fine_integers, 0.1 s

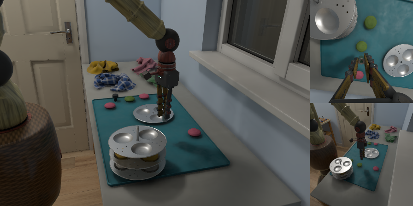R 581 -173 133, 1 0 -100, 0 100 0, 19. Base. Camera 95 -964 617, 44 79 -43, 88 -48 3
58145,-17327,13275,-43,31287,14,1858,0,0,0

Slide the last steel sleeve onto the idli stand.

54018,-20289,16023,-38,31393,-19,1110,-12,26,2
